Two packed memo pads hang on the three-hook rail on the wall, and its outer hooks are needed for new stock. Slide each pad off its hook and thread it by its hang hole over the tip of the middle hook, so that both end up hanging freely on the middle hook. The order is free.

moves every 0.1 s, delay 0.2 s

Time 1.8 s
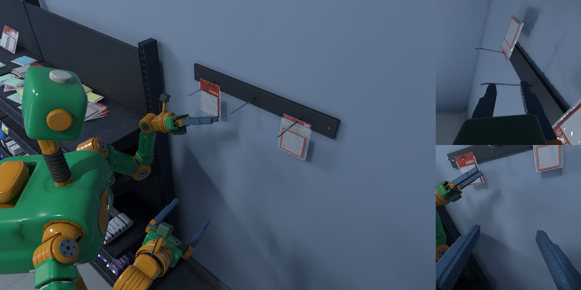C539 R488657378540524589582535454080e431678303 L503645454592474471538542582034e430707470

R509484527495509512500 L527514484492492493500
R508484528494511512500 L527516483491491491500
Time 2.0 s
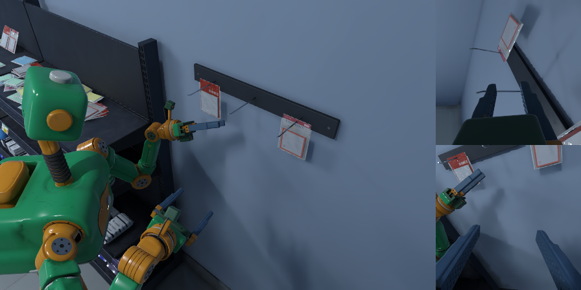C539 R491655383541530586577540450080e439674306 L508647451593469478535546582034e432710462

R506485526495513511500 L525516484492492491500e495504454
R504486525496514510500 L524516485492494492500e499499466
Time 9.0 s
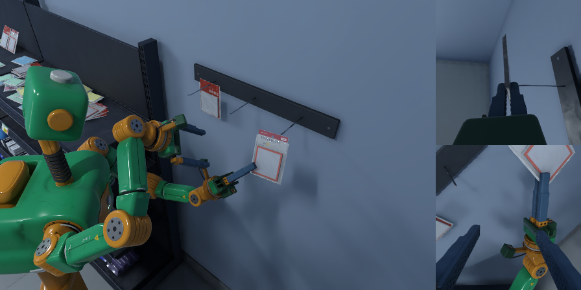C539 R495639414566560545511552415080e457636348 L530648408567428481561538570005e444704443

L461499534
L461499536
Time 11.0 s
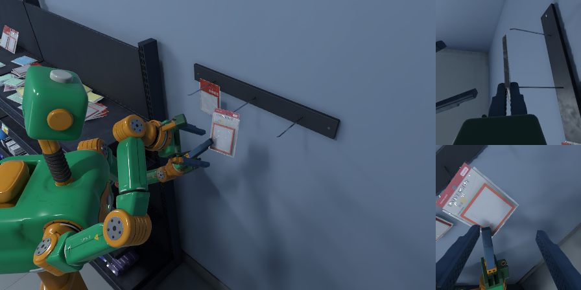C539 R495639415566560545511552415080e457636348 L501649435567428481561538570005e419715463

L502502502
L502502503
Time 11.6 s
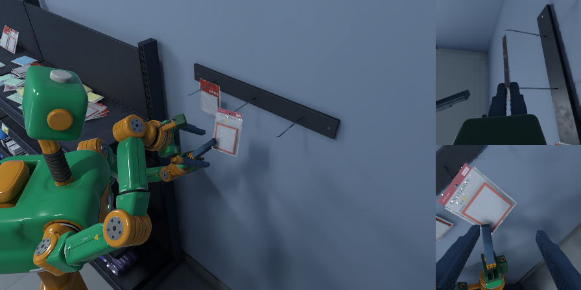C539 R495639415566560545511552415080e457636348 L503650437566428481561537570005e420713466

L500500501500499500500
hold
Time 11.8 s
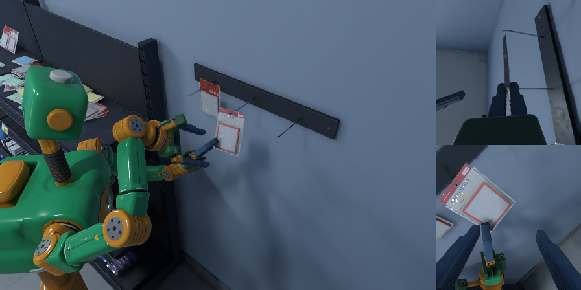C539 R495639415566560545511552415080e457636348 L505651439566428481561537570005e421712468

hold
hold
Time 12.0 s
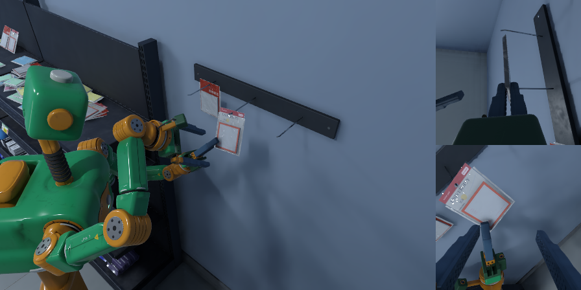C539 R495639415566560545511552415080e457636348 L505651439567428481560537570005e421712468

hold
L506501506502499499500
L513501513503497498500
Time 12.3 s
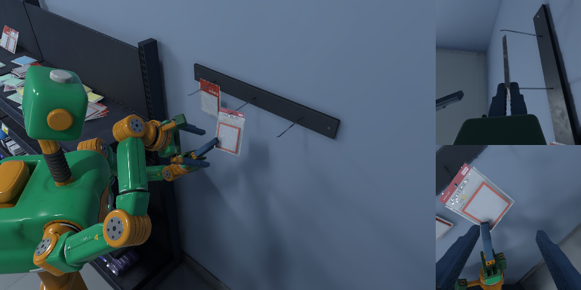C539 R495639415566560545511552415080e457636348 L505651439567428481560537570005e421712468

L517501518504496499500
L519501521504495499500
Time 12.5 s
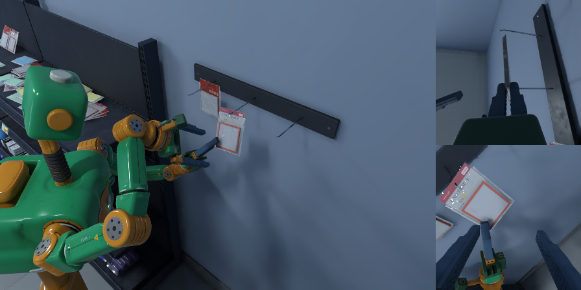C539 R495639415566560545511552415080e457636348 L506651440566427481560536571005e422711470

L517502519503495498500
L513502514502496499500
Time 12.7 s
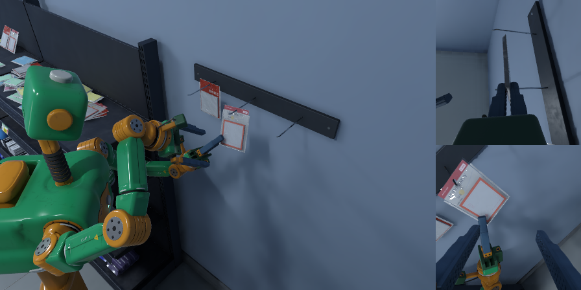C539 R495639415566560545511552415080e457636348 L510651444565427480559533574005e424708473

L508501508501497500500
L504501503501498501510
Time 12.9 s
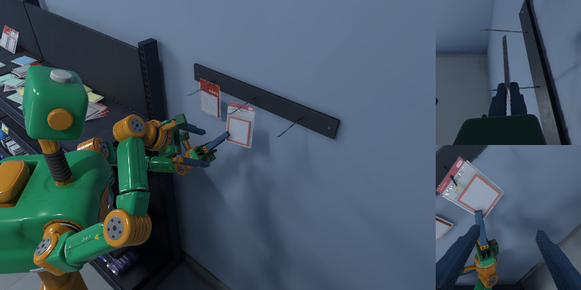C539 R496639415566560545511552415080e457636348 L513651448565427480558530576005e427705475

L502501502
L502501502500500501512
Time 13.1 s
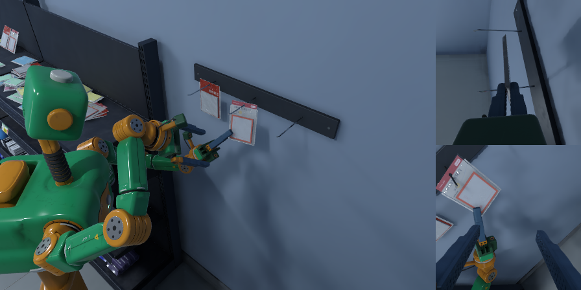C539 R495639415566560545511552415080e457636348 L515651451564426481556528578005e428704476

L503501505
L505503509
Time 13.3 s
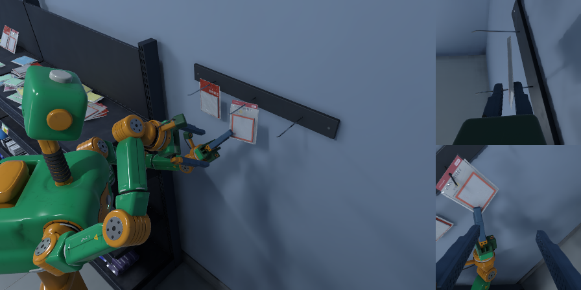C539 R495639415566560545511552415080e457636348 L516652452565426481555528579015e429703476

L505505511
L504506512
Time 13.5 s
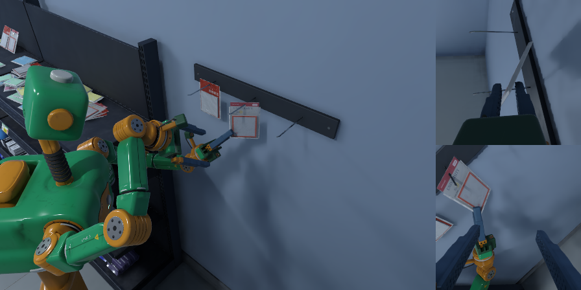C539 R496639415566560545510552415080e457636348 L517652453565426481555529578019e429703476

L502507511
L498508508500500500497
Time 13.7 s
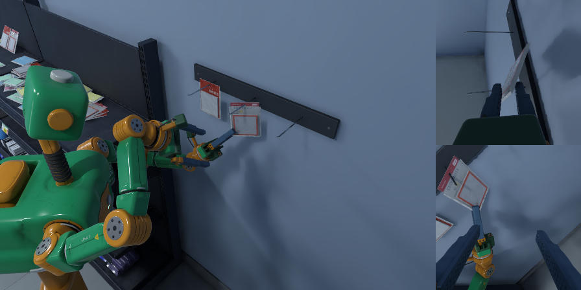C539 R495639415566560545511552415080e457636348 L519653456565426481555528578019e430701477

L495509505
L492510504500500500504
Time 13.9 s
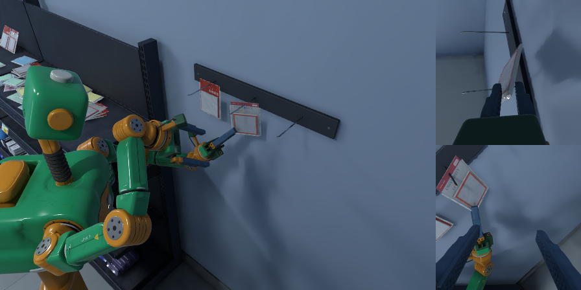C539 R495639415566560545511552415080e457636348 L520655459565426481555528578019e430700478

L489512503
L486513503499499499515e490508498
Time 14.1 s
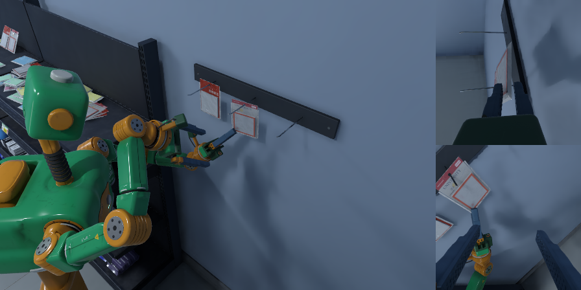C539 R495639415566560545511552415080e457636348 L519657460565426481555528578016e429700479

L484513506495498495500
L481512509490498490500
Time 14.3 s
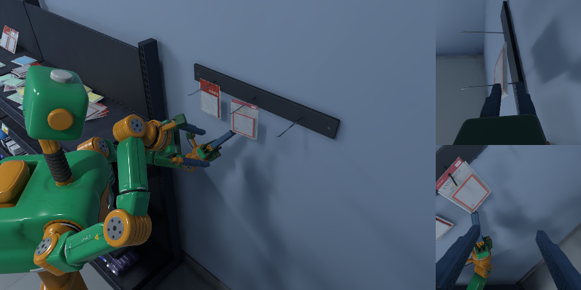C539 R495639415566560545511552415080e457636348 L517659461565426481555528578020e427701480

L481512511488497488500
L480511513487497487500
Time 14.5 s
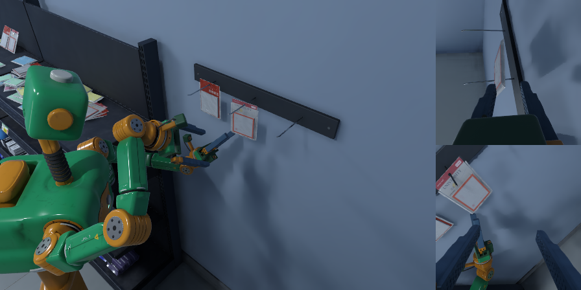C539 R495639415566560545511552415080e457636348 L513663463563424484555529578034e425703478

L480509516487497487500
L480507518487497487500
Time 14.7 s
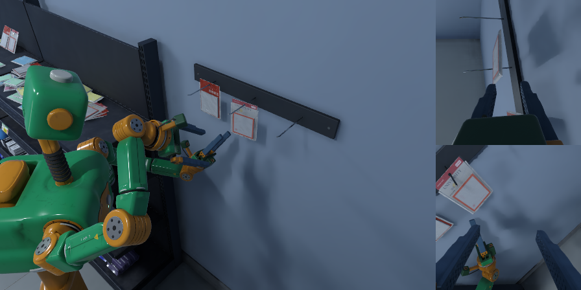C539 R495639415566560545511552415080e457636348 L510665465558419490556531577034e425706475

L480505520487496487500
L481502520487496487500
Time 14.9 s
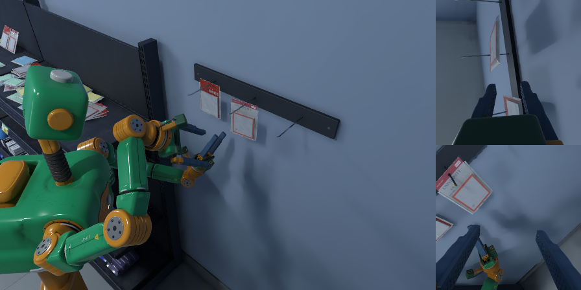C539 R496639415566560545510552415080e457636348 L505668469549413501557533575034e426708471

L484497521487497487500
L488492519488497488500
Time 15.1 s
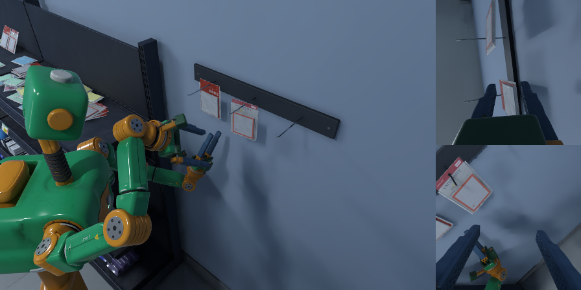C539 R495639415566560545510552415080e457636348 L501670474540409511558534573034e428709468

L492494511493498492500
L496498503497499497500
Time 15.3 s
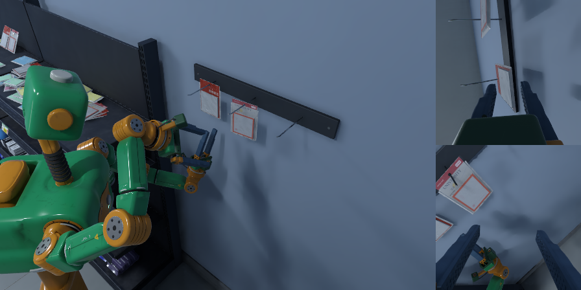C539 R495639415566560545511552415080e457636348 L498670478531407520560536572034e431709465

hold
hold
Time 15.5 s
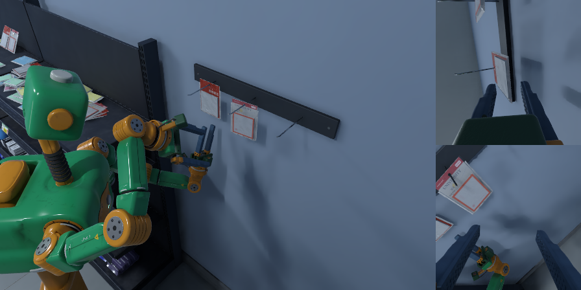C539 R496639415566560545510552415080e457636348 L496668481524407526561536571034e433708464

hold
hold
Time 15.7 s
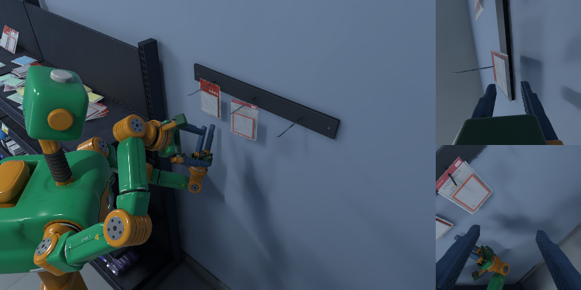C539 R495639415566560545510552415080e457636348 L496668482524407527561536570034e433708464

L499498498
hold
L498499498
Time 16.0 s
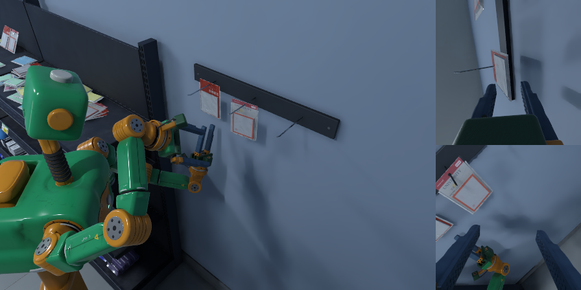C539 R495639415566560545511552415080e457636348 L496668482524407527561536570034e433708464

hold
hold
hold
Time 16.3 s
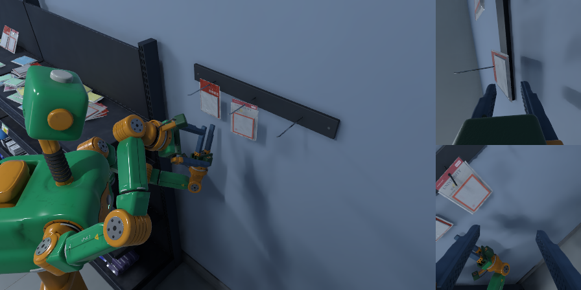C539 R495639415566560545510552415080e457636348 L496668481524407527561536570034e433708464

L500490504
L501481508
L501479507
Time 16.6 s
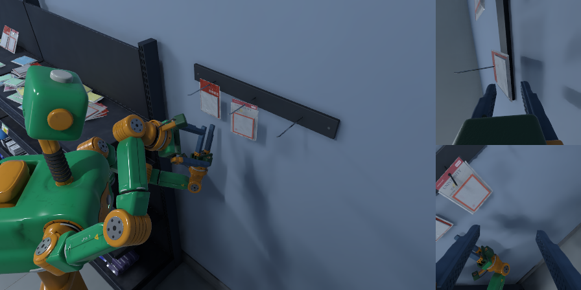C539 R495639415566560545511552415080e457636348 L496668481524407527561536570034e433709464

L501482503500500500493
L500484501
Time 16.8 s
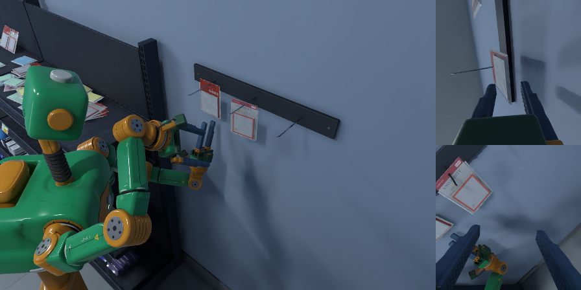C539 R495639415566560545511552415080e457636348 L496664483524407527561536570034e433708466

L500486500
L499489499501500500500
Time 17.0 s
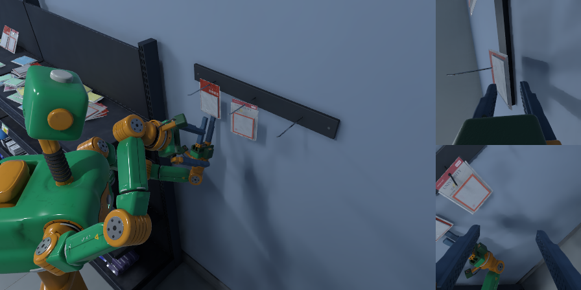C539 R495639415566560545511552415080e457636348 L497661484523407527561536570032e433707467

L497490497502500499491
L494492493502500498500
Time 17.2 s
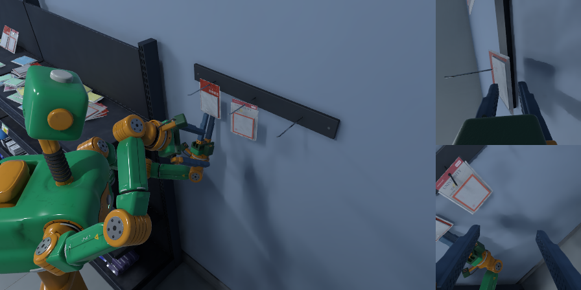C539 R495639415566560545511552415080e457636348 L497657485524407527561536570027e432706468

L490493490503500497497
L489493488504500496500
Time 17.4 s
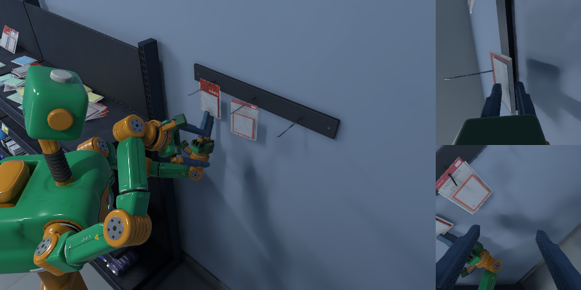C539 R495639415566560545511552415080e457636348 L497655485523406526561535571018e432706469

L489493488504500496500
L492495492
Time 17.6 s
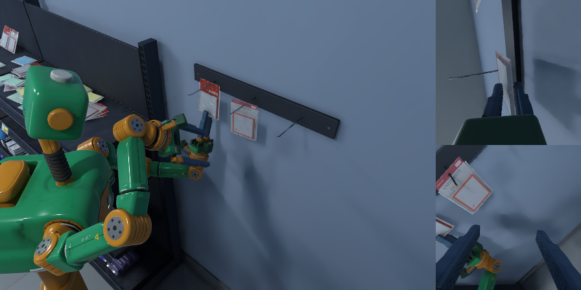C539 R495639415566560545511552415080e457636348 L496653483521405525562532571015e432706469

hold
hold
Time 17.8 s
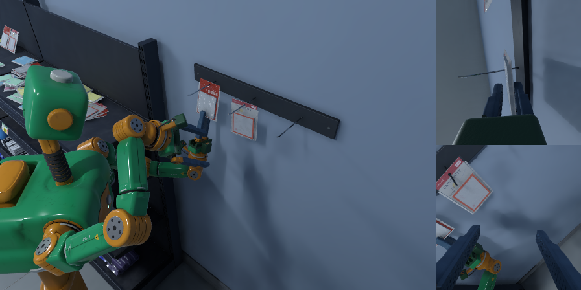C539 R495639415566560545511552415080e457636348 L494652480519404522563529572015e431706469

L499499499501500500485
hold
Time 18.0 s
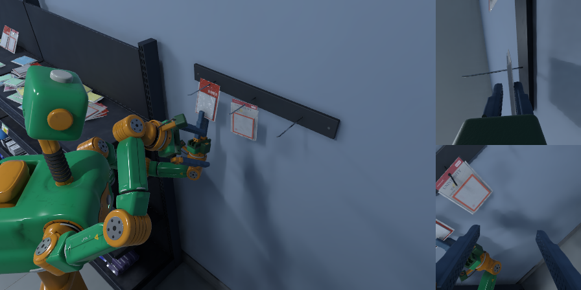C539 R495639415566560545511552415080e457636348 L493652480518404521563528572015e431707469

hold
hold
